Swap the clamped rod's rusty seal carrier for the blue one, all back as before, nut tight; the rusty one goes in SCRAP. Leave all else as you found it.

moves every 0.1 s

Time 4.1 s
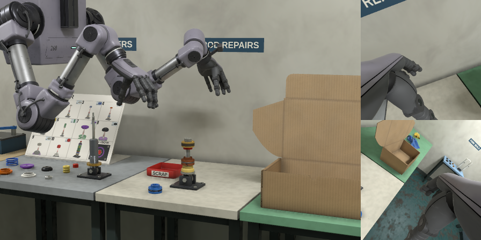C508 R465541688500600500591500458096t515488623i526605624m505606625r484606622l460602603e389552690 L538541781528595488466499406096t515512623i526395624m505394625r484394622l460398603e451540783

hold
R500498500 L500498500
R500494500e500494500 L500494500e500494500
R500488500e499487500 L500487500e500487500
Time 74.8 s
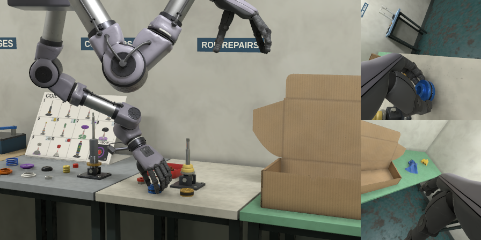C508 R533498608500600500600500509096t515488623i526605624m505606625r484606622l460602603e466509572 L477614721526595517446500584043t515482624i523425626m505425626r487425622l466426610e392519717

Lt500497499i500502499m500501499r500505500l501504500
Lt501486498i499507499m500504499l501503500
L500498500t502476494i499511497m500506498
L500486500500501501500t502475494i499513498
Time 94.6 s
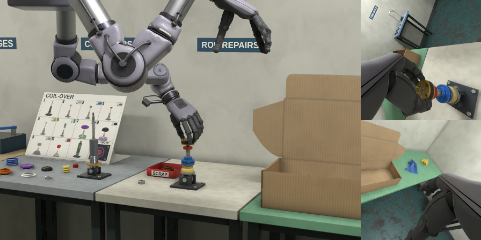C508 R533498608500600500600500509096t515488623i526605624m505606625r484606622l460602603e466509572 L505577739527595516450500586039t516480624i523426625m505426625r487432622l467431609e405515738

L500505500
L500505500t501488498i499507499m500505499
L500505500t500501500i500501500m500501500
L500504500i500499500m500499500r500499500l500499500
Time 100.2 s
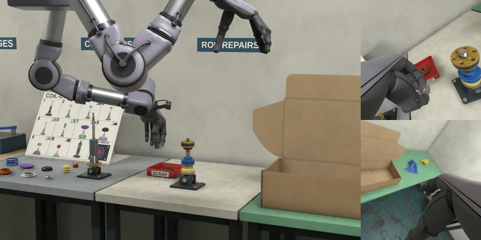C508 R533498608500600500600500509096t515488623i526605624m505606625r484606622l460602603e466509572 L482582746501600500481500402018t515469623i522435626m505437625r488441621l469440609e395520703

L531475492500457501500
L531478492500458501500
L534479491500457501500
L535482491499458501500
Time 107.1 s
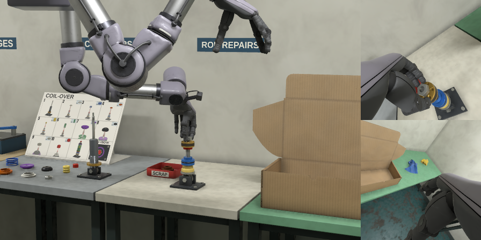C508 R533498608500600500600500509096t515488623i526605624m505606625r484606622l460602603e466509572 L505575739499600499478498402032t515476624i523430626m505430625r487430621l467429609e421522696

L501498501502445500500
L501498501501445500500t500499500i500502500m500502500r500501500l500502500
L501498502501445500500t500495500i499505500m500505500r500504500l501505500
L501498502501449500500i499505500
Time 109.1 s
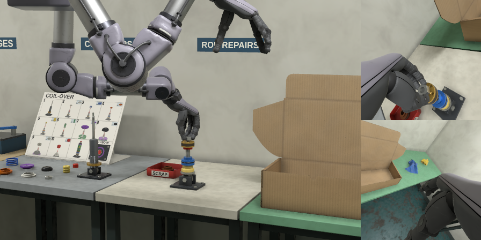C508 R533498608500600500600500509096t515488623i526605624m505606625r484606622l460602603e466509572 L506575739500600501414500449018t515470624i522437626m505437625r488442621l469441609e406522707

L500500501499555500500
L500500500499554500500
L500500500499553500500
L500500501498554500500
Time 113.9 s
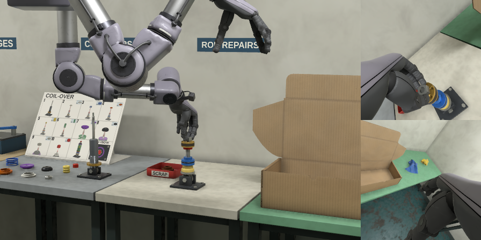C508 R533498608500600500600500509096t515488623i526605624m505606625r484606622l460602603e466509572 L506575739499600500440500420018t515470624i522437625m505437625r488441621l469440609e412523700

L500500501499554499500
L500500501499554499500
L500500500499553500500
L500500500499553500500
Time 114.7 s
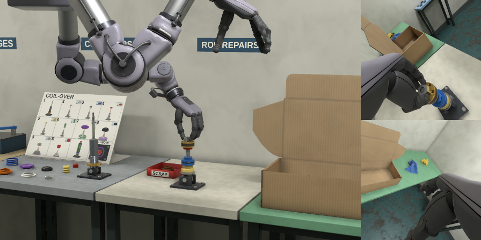C508 R533498608500600500600500509096t515488623i526605624m505606625r484606622l460602603e466509572 L505575739500600502422499562018t515469624i522436625m505437625r488441621l469440609e410515738

L500500500498553501500
L500500500499554501500
L500500500499554502500t500487496i499508498m500505498
L500500500499554502500t500495499i500503500m500502500
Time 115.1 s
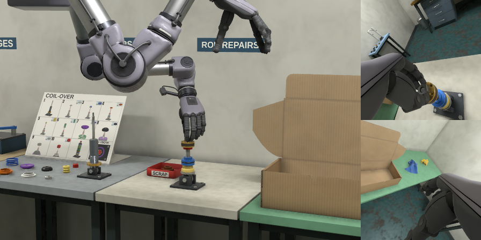C508 R533498608500600500600500509096t515488623i526605624m505606625r484606622l460602603e466509572 L505575740501600501489499599018t515469624i522436625m505437625r488441621l469440609e431513739

L500500500499547502500t500501500i500499500m500499500
L499500499500509502500r500499500l500499500
L499500499500470502500t500501500m500499500r500498500l500498500
L496500501500451501500t500501500i500499500m500498500
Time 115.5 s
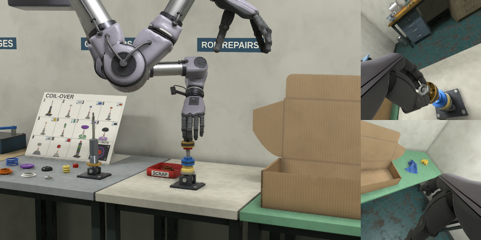C508 R533498608500600500600500509096t515488623i526605624m505606625r484606622l460602603e466509572 L506575740501600501506499600021t514471624i522434625m505436625r488440621l469439609e436513737

L498500499499447501500t501502500i500497500m500497500r500496500l499496500
L499500498499445500500t501503500i500496500m500496500r500496500l499496500
L500500499499444500500
L500500499499446500500t500502500m500497500r500497500l499498500
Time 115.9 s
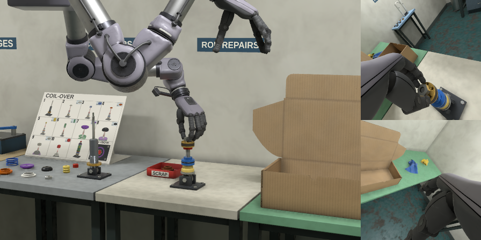C508 R533498608500600500600500509096t515488623i526605624m505606625r484606622l460602603e466509572 L505575740499600501433499574028t515474624i522431625m505432625r488436621l468435609e414514740

L500500499499446499500r500495500l499495500
L500500499500445499500t500501500r500494500l499495500
L500500499500446500500t500501500
L501500499500445500500r500498500
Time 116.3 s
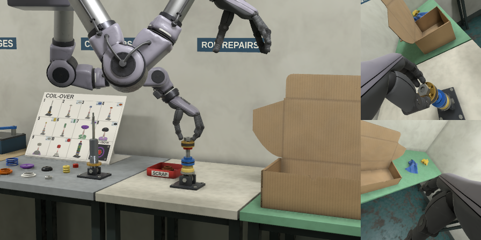C508 R533498608500600500600500509096t515488623i526605624m505606625r484606622l460602603e466509572 L505575739499600500400499505030t515475624i523430625m505430625r487430622l467430609e403519725

L501500499501444500500
L501501499501445500500
L501501499501445500500
L501500499501445500500
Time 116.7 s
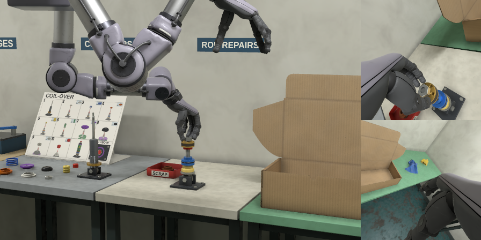C508 R533498608500600500600500509096t515488623i526605624m505606625r484606622l460602603e466509572 L505575739500600499427500431031t515475624i523430625m505430625r487430622l467430609e408523703

L501500499500445500500
L502500500500445500500
L501500501501446501500
L501500500501445501500
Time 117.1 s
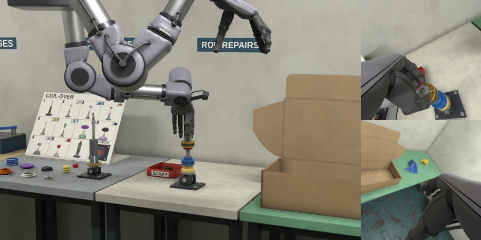C508 R533498608500600500600500509096t515488623i526605624m505606625r484606622l460602603e466509572 L506575739501600499498499400031t515475624i523430625m505430625r487430622l467430609e425522696

L501500500500444501500t500499500i500501500m500502500r500502500l500502500
L500500500500444501500t500496500i500504500m500505500r500505500l501505500
L500498501500448501500i499508500m500505500
L499498500500467502500i500504500m500505500r500505500l501505500
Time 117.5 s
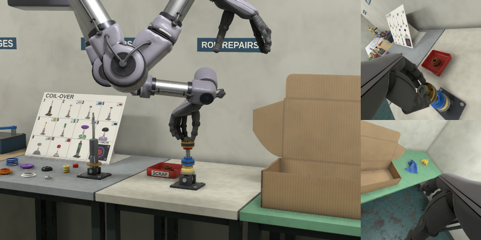C508 R533498608500600500600500509096t515488623i526605624m505606625r484606622l460602603e466509572 L506575739501600500569499428024t515473624i522434625m505434625r488434622l468434609e445517700

Lt500497500i500504500m500501500r500505500l501504500
Lt500498500i500501500r500505500l501505500
Lt501492498i500503499m500502499
L500500500500503500500t501491498i500504499r500502500
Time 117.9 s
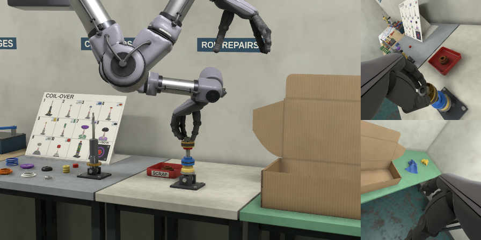C508 R533498608500600500600500509096t515488623i526605624m505606625r484606622l460602603e466509572 L506575740500600500577500436022t515472624i522436625m505435625r488439622l469439609e448516701

L500501500500522500500t501489498i500505499m500504499r500502500l500501500
L500501500500542500500t501488497i499506498m500504499r500502500l500501500
L499500499500551500500t501487497i499508498m500505499
L499500500500553500500t501485495i499509497
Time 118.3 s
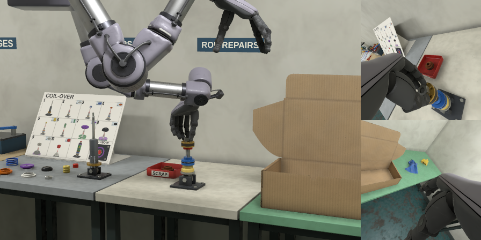C508 R533498608500600500600500509096t515488623i526605624m505606625r484606622l460602603e466509572 L506575739500600499535500406019t515471624i522437625m505436625r488441622l469440609e436520697

L499501500500554499500t502483494i499510497m500505498
L499501500500555499500t502481494i499511497m500506498
L499500500500555499500t502481494
L499500500500554499500m500505498
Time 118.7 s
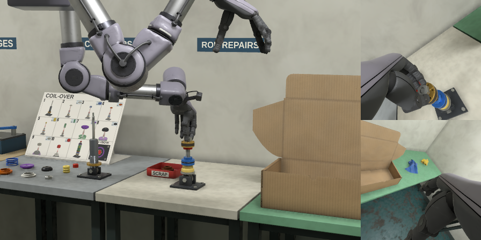C508 R533498608500600500600500509096t515488623i526605624m505606625r484606622l460602603e466509572 L506575739499600499457499410018t515470624i522437625m505437625r488442622l469440609e416523698

L499501500500554499500
L499501500500554499500
L499500501500554500500
L499500501499553500500
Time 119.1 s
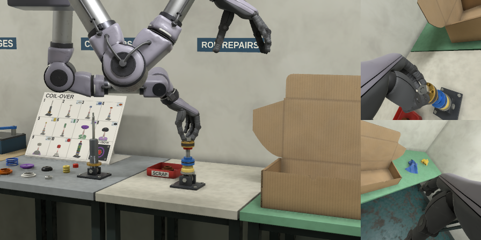C508 R533498608500600500600500509096t515488623i526605624m505606625r484606622l460602603e466509572 L505575739499600501405500467018t515470624i522437625m505436625r488442622l469440609e404522712

L500500501499554500500
L500501501499554500500
L500500501499554500500
L500500501499554500500
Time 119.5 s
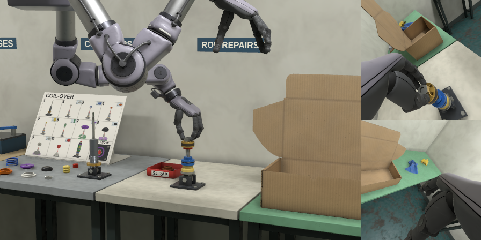C508 R533498608500600500600500509096t515488623i526605624m505606625r484606622l460602603e466509572 L505575739500600501411499545018t515470624i522437625m505437625r488442622l469440609e407517735

L500500501499554501500
L500500501499555501500
L500500501498554501500
L500500501499554501500t501486496i499509497m500504499
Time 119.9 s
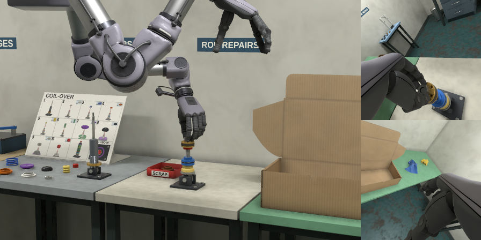C508 R533498608500600500600500509096t515488623i526605624m505606625r484606622l460602603e466509572 L505575739500600501470499595018t515470624i522437626m505436625r488442622l469440609e425514741

L500500500500554501500t500495499i500503499m500502500
L500500500500547501500t500501500i500500499m500500499
L500500500499511501500i500499500m500499500r500499500l500499500
L499501500500469501500t500501500r500498500l500498500
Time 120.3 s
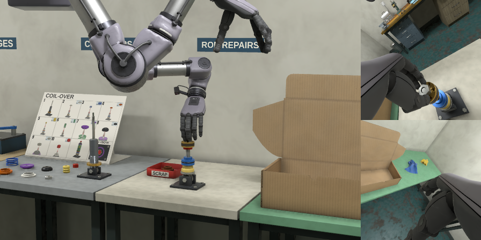C508 R534498608500600500600500509096t515488623i526605624m505606625r484606622l460602603e466509572 L506575739501600500522500597021t515472624i522435625m505436625r488441622l469440609e441512735

L497501501500450501500i500499500m500498500
L499500499499445501500t500503500i500498500m500497500r500496500l499496500
L500499499499445500500t500505500i501494500m500495500r499493500l499494500
L500499499500446499500t500504500m500496500r499491500l498491500
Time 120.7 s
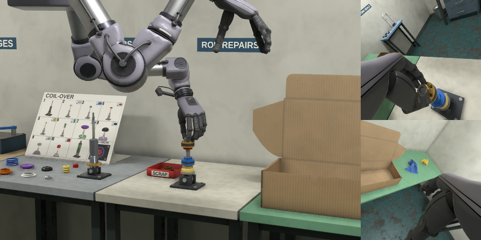C508 R533498608500600500600500509096t515488623i526605624m505606625r484606622l460602603e466509572 L505576740499600501449499586027t515474624i522432626m505432625r488437621l468436609e419514741

L500500499500446499500m500498500
L500500498499445499500i500500499
L501500498499445499500i500501500
L501500499500446499500
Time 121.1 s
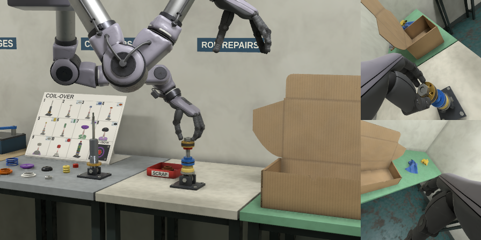C508 R533498608500600500600500509096t515488623i526605624m505606625r484606622l460602603e466509572 L505576739499600500403499524031t515476624i523429625m505430625r487430622l467429609e404518730

L501500499501445499500
L501499499501446500500
L501500499501445500500
L502500500501445500500
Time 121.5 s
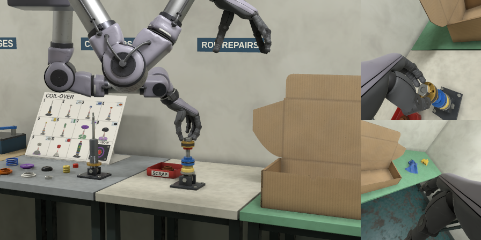C508 R533498608500600500600500509096t515488623i526605624m505606625r484606622l460602603e466509572 L505575739499600499415499447031t515476624i523430625m505430625r487430622l467429609e406522708

L502500499501446500500
L501500500501445500500
L501500500501446500500
L501500500501445500500
